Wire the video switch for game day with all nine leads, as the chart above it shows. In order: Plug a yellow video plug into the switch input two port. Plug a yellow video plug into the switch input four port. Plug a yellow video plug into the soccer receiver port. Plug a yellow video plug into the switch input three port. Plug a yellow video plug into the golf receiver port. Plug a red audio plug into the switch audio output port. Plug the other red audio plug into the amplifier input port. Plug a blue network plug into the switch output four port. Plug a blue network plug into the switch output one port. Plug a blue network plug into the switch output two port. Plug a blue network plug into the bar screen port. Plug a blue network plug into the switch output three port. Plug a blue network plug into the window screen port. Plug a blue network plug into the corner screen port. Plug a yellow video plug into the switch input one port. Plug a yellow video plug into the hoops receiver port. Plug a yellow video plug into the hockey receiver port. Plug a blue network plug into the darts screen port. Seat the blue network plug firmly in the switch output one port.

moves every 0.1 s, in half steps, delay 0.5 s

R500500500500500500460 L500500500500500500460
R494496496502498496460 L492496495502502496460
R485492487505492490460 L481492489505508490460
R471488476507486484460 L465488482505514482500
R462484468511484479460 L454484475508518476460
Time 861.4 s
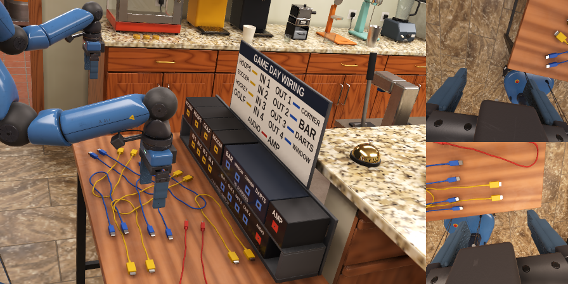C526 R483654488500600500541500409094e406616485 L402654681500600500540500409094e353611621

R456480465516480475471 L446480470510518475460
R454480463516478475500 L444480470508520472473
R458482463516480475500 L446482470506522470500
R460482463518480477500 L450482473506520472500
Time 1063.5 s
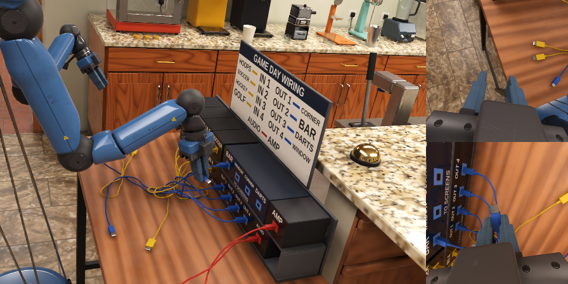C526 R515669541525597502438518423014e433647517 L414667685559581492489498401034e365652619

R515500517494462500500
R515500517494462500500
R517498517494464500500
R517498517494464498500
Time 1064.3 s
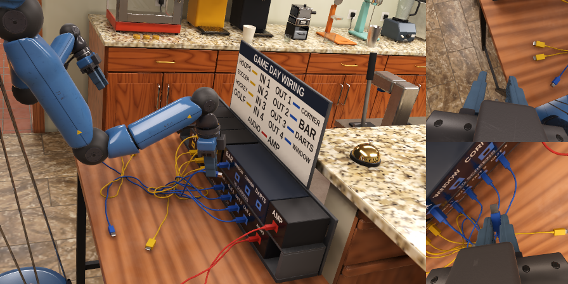C526 R523669549521598506490508401014e441642521 L414667685559581492489498401034e365652619

R531530520497472497500
R530536518499484497500
R524534511501494498500
R513520505
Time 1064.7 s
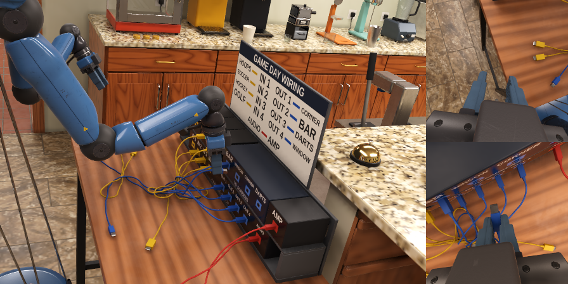C526 R527670553520598507522503402014e445640522 L414667685559581492489498401034e365652619

R504504501500500500500
hold
hold
hold
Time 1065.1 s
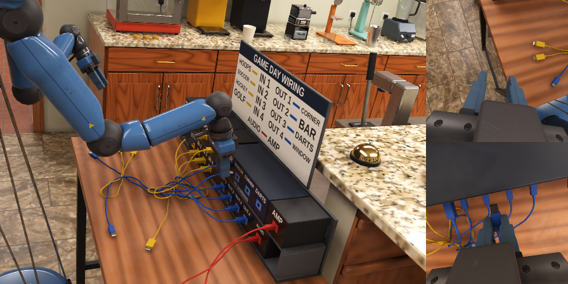C526 R532676557521597508535501406014e448638524 L414667685559581492489498401034e365652619

R504500500
R508502501497500501500
R509500504
R509498505
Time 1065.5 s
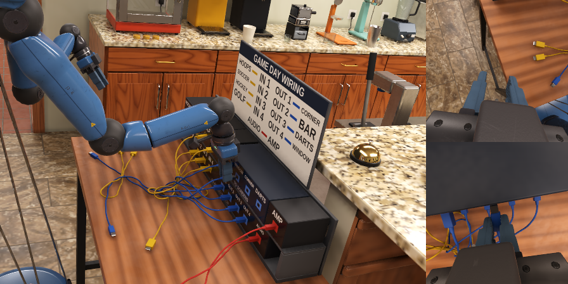C526 R534678557521597509536501407014e449638524 L414667685559581492489498401034e365652619

R509498504
R511500504
R512500502501500498500
R514500503
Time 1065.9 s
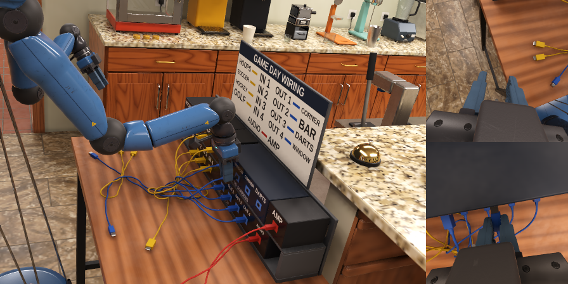C526 R535678558520598508536500407014e450636525 L414667685559581492489498401034e365652619

R518500505
R519500505
R521500506
R525500507
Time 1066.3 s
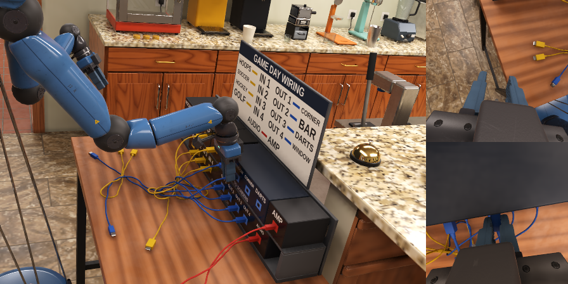C526 R536678558520598508536500407014e452635526 L414667685559581492489498401034e365652619

R529500509
R529500509
R529500509
R534500511
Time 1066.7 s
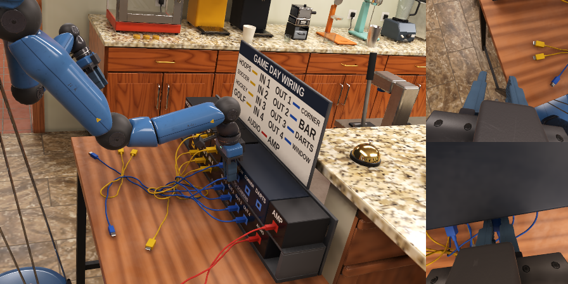C526 R537678559519598507536500407014e454634526 L414667685559580492489498401034e365652619

R507506503500500500500
R507506503500500500500
R507506503
hold
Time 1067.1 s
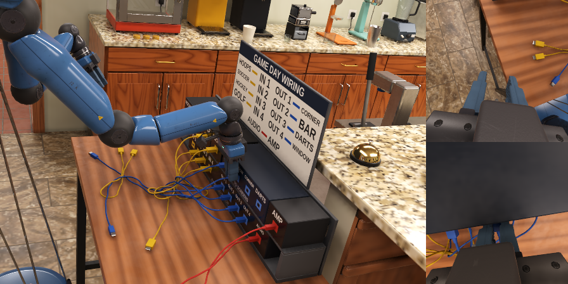C526 R538678559518598507536500407014e455632527 L413667685559580492489498401034e365652619

hold
hold
hold
R506506502
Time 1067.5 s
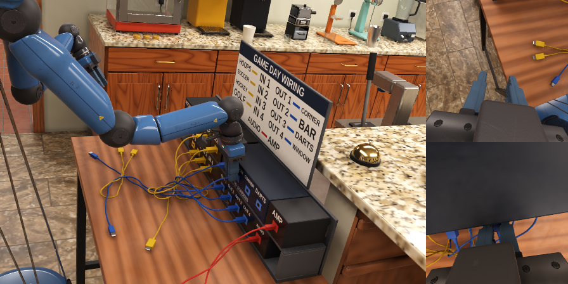C526 R538678559517598506536500407014e455632527 L414667685559581492489498401034e365652619

R502506501501500498514
hold
hold
hold
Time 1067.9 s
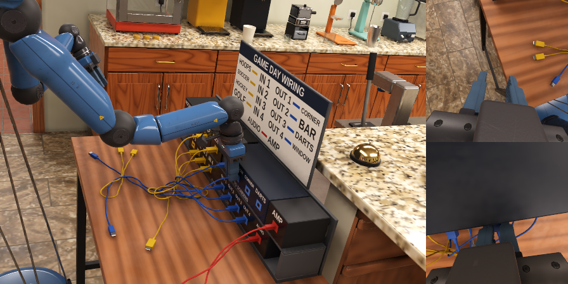C526 R538678559517598506536500407014e455632527 L414667685559580492489498401034e365652619

hold
hold
R496494499
R487478495
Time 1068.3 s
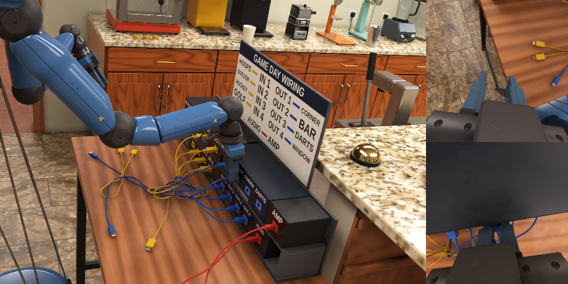C526 R538679559518598507536500407024e454633527 L414667685559581492489498401034e365652619

R476462491502504501500
R459464484504516501500
R447474477504526501500
R441484475506532500500
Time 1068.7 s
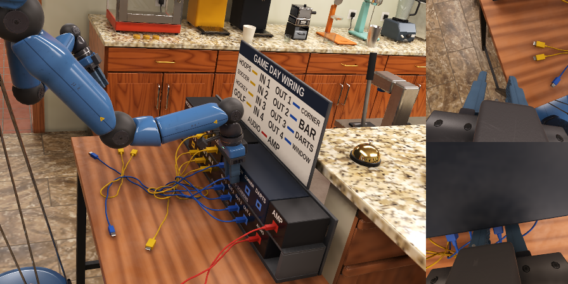C526 R538679559518598507536500407028e454633527 L415667686559581492489498401034e365652619

R440494477508536501500
R442498478506536500500
R445498477506536500500
R445498477507536498500
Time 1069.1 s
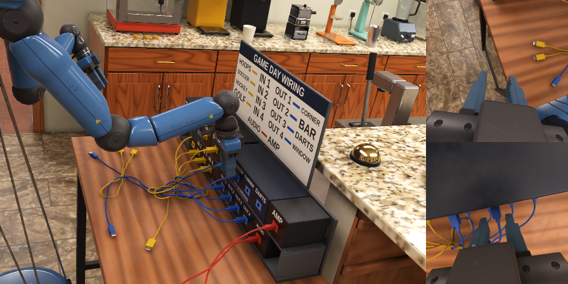C526 R532672557518598507528502404028e448638524 L415667686559581492489498401034e365652619

R443498476507536498500
R443496476507536498500
R443496476505536498500
R442498478505536498500
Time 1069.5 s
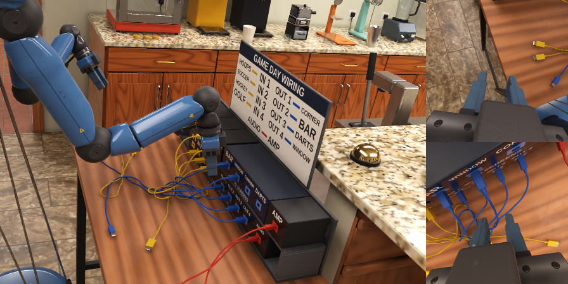C526 R519670551521598507502507400028e437645520 L414667685559581492489498401034e365652619

R444498478506534496500
R445496477506534496500
R445496477506536496500
R445498477505536493500
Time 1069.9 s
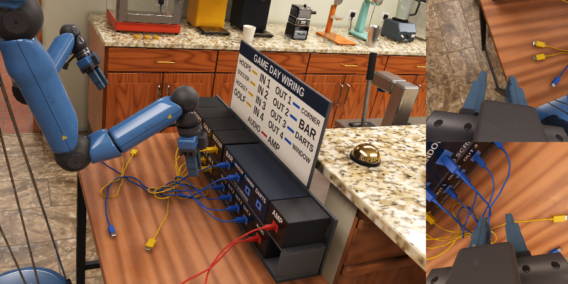C526 R506669546524597506474513404028e424650515 L414667685559581492489498401034e365652619

R443498476505536493500
R443496476504536495500
R445498477502534494500
R440508477501534496500
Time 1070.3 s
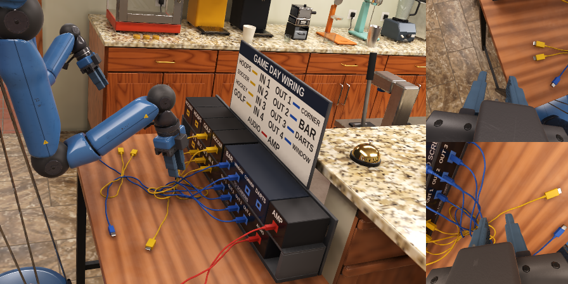C526 R494669541529596504450518415028e412653510 L414667685559581492489498401034e365652619

R437522476500534500500
R439540474495526509500
R445556477494518515500
R453564482493512519500
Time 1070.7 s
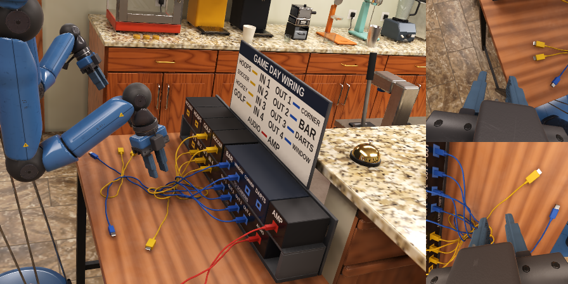C526 R481668536534594498430524433028e398653504 L414667685559581492489498401034e365652619

R459566484492506521500
R463566486494504521500
R465562486494504521500
R468552488495504518500
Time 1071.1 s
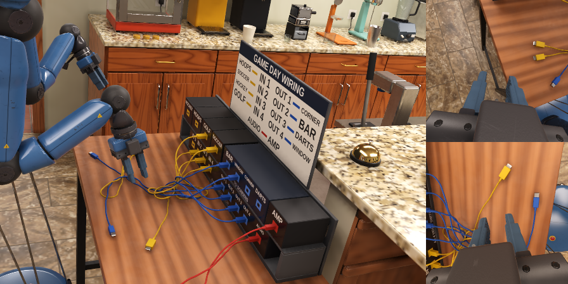C526 R467674530530595489416521450028e387652497 L414667685559581492489498401034e365652619

R476538491497504514500
R487520495
hold
R500500500500500500500
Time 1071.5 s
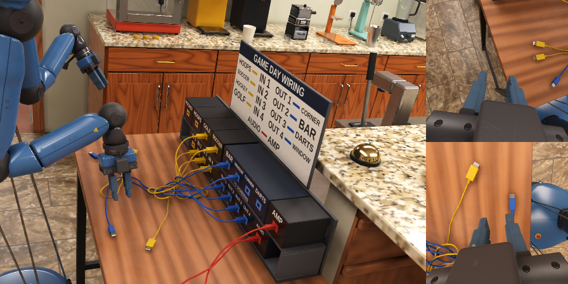C526 R457691526512598482411503454028e384651495 L414667685559581492489498401034e365652619

hold
hold
hold
R502498501
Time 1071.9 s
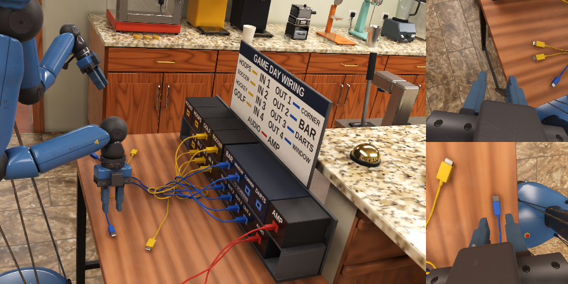C526 R454696525506598480410497456028e383651495 L414667685559581492489498401034e365652619

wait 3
R501520496501504498500
R501542492501508496500
R500552489501508496500
R502554490501506496500
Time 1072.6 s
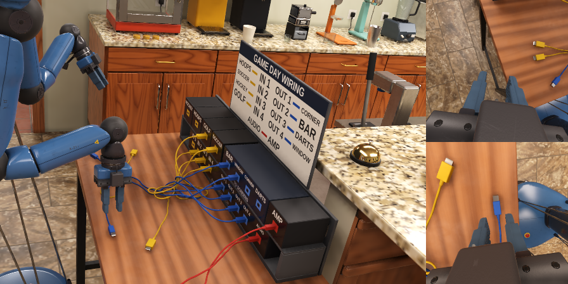C526 R454696525506598480410497456028e384651495 L414667685559581492489498401034e365652619

R502546494
R501532498501502498500
R500516500
hold
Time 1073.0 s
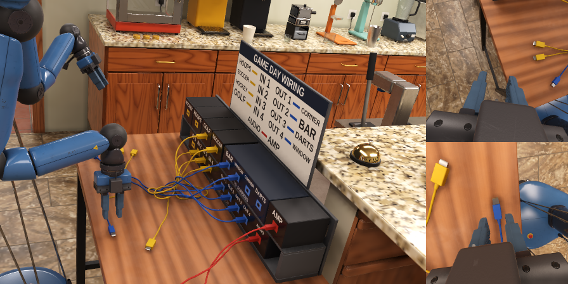C526 R455704524507598481408499460028e382651494 L414667685559581492489498401034e365652619

hold
R500500500500500500472
hold
hold
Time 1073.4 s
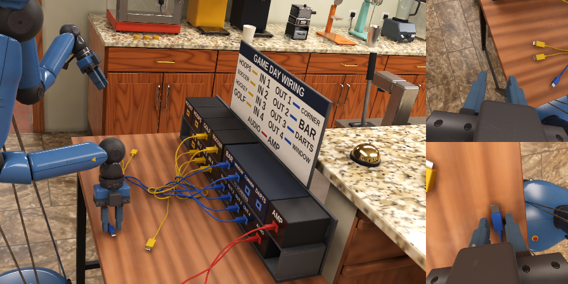C526 R455711523508598481408500462028e381650494 L414667685559581492489498401034e365652619

hold
hold
hold
hold
hold
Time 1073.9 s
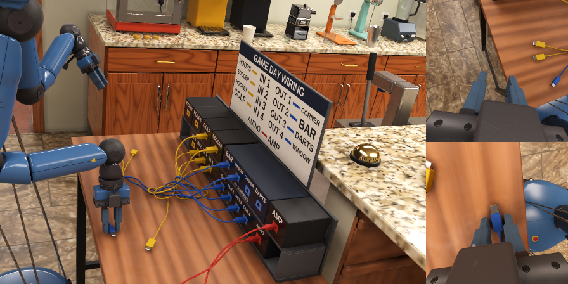C526 R455712523508598481408500462014e381650494 L414667685559581492489498401034e365652619

R502474501
R507446503500498496500
R521424506502494488500
R536410512503492482500
R546402513505490476500
R552400516506488474500
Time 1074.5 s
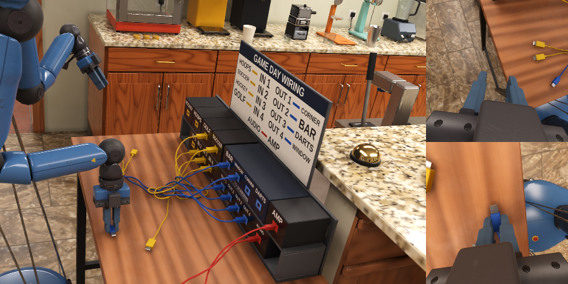C526 R455709523508598481408500462014e381650494 L414667685559581492489498401034e365652619

R558404516507486477500
R566412517505480481500
R570436514502472488500
R568462513501466496500
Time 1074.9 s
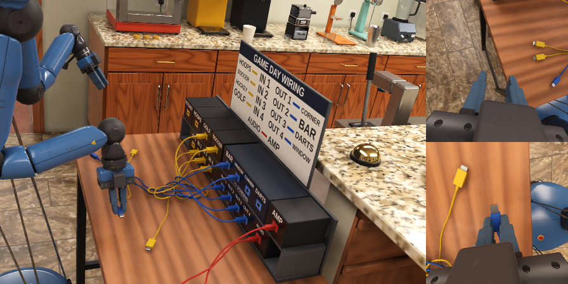C526 R462690525522596485411513456014e382651495 L414667685559581492489498401034e365652619

R562484511499464502500
R558496510496464505500
R555500508493464506500
R555500506493462506500
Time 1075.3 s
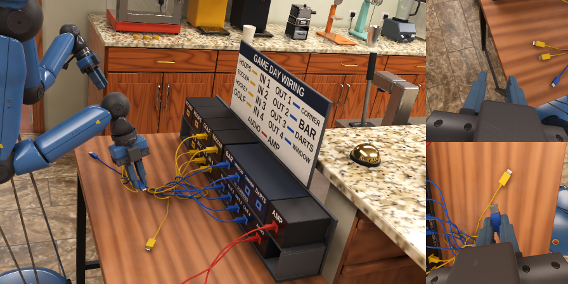C526 R478671529537593495424527441014e391653500 L414667685559581492489498401034e365652619

R555500508494462504500
R555498508494464504500
R555498508493464506500
R555500508493464506500
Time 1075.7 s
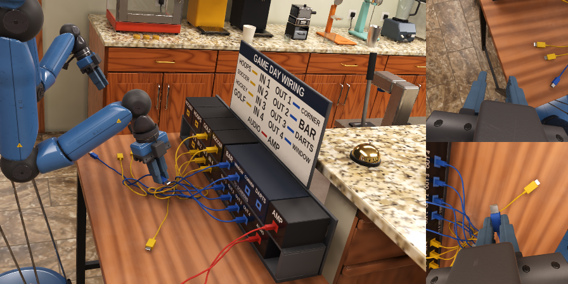C526 R489670531535594501440523424014e403653507 L414667685559581492489498401034e365652619

R555500508492464503500
R557498509493464502500
R557498509493464502500
R555498506493464502500
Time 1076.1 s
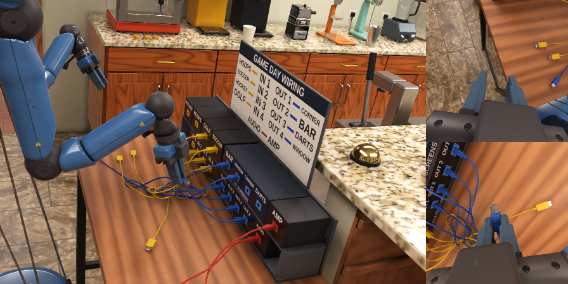C526 R502670533529595506463517409014e417652510 L414667685559581492489498401034e365652619

R555498506491464501500
R555500508491464501500
R555500508491464501500
R557500509492464499500
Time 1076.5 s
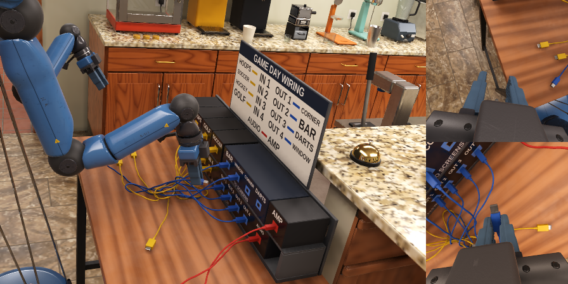C526 R516670535524597508493510401014e430648513 L414667685559581492489498401034e365652619

R558514511494468500500
R555532513494476498500
R543538510497488497500
R529534509499496497500
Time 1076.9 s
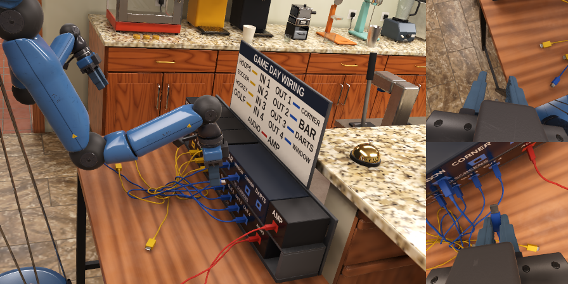C526 R527670537521597508518504402014e442643515 L414667685559581492489498401034e365652619

R513518505
R502504501500500500500
R498500499
hold
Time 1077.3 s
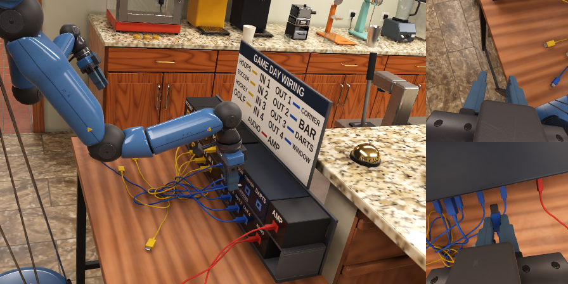C526 R539676539520598508535500406014e451637517 L415667686559581492489498401034e365652619

hold
hold
hold
R504498501
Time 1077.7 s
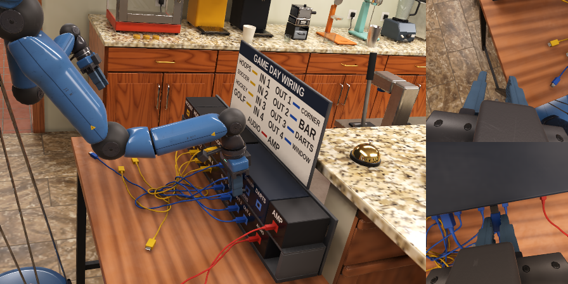C526 R540678540521598508536500407014e452637518 L414667685559581492489498401034e365652619

R507498503
R509498504
R509498504
R509500504
R509500504
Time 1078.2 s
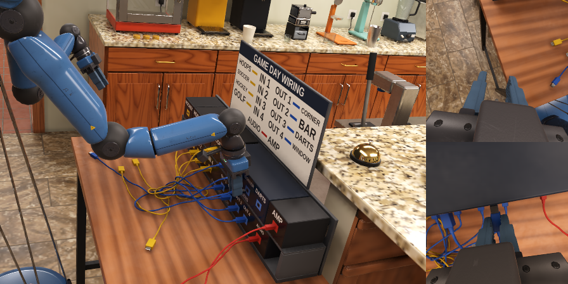C526 R541679540521598508536500407014e452637518 L414667685559581492489498401034e365652619

R511500504
R515500506
R517500506
R517500506
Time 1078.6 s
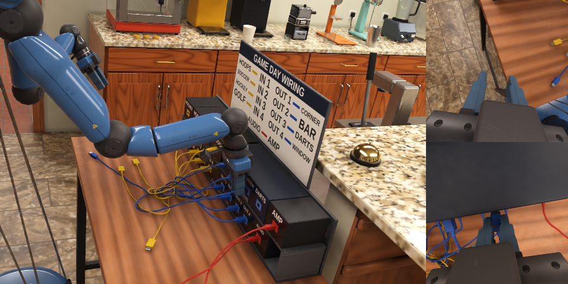C526 R543678541520598508536500407014e454635518 L414667685559581492489498401034e365652619

R521500506
R525500507
R527500508501500496500
R529502509
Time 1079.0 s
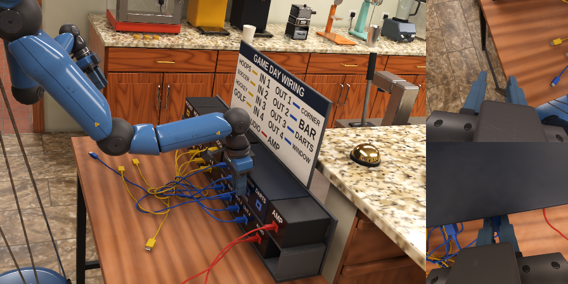C526 R544678541520598507536500407014e456633519 L414667685559581492489498401034e365652619

R528502511
R534502511
R538502512
R510508502500500500500
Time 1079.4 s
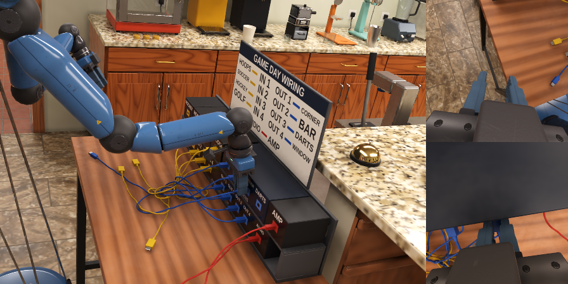C526 R545678542519598507536500407014e458632519 L414667685559580492489498401034e365652619

hold
hold
hold
hold
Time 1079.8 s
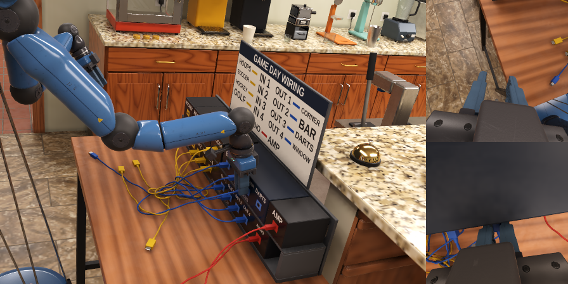C526 R545678542517598507536500407014e460630520 L413667685559580492489498401034e365652619

hold
R507506503 L511504498499492502500
R504506501500500500514 L516508493499482502500
L520512488499472504500
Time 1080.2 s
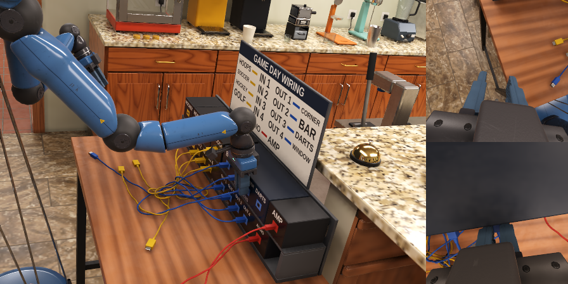C526 R545678542517598507536500407014e459631520 L414667685559580492489498401034e365652619

R500504500 L523514485499466504500
R491486496 L524516483499464504500
R479466488501498498520 L523516485498464506500
R464462471502494494500 L521514484499464504500
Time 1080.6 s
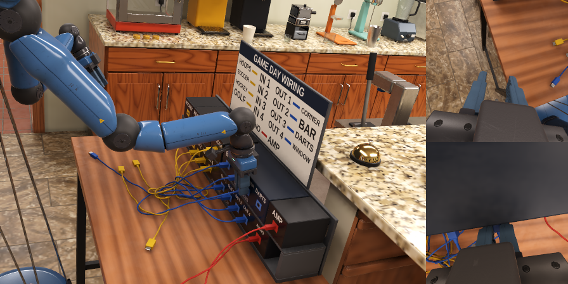C526 R545678542517598507536500407014e459631519 L415667685559581494494497400034e364653616

R451472455504490491500 L519512484499462504500
R448482446505488491500 L518514481497462503500
R451492445505488491500 L521514480497464503500
R452498445506488490500 L523516479497462503500
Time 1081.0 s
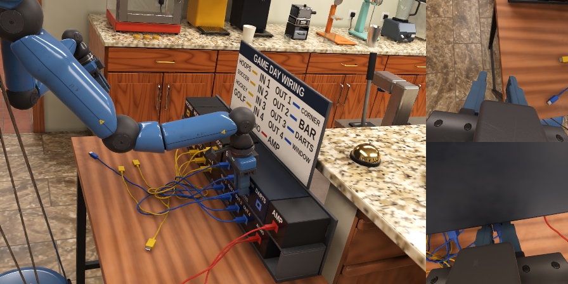C526 R544676541517598507536500407032e456633519 L420671682556583508520496402034e362653607

R454498446506488490500 L526514478497462503500
R454496446505488491500 L527514474497464503500
R454496446505486491500 L526514471496464500500
R452496445506486490500 L526516465496462500500
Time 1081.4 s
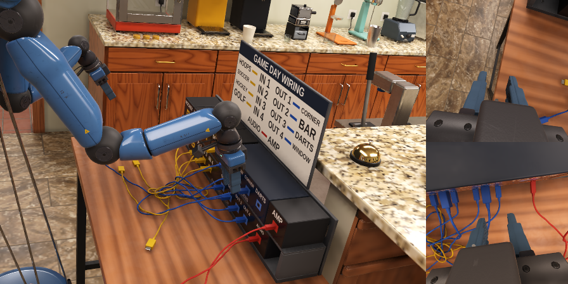C526 R534670531523597512543501410034e444642512 L424674678549585521547495412034e358653600

R452494445506488490500 L528516459495462502500
R454496446507488492500 L532516456495462502500
R454496446507488492500 L534514455496462500500
R454496448507488492500 L536514452494464500500
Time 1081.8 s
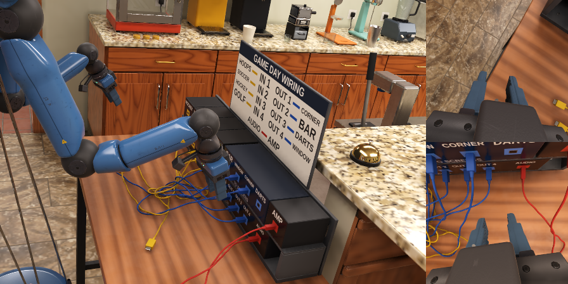C526 R523670519529594519552501414034e432648506 L430677673539586532570495429034e355653599

R452496447507488492500 L535516447494464500500
R452496445507488492500 L537516443494462498500
R452496445507488492500 L538514440494462498500
R452496445510488491500 L540514436494462500500
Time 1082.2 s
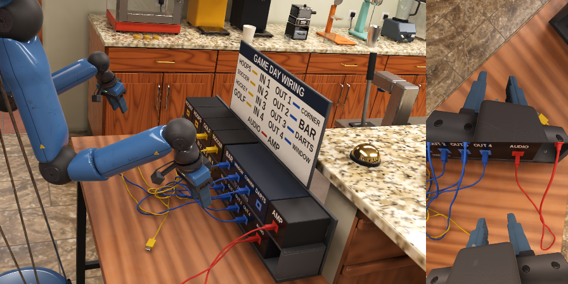C526 R513669507534590527560501420034e421651502 L437681664527588539588494452034e355653603

R455496449509488493500 L540516436494462500500
R463496456507490494500 L540516436494464498500
R470498467504492495500 L540514436494464498500
R483500483503496499500 L540514436494462498500
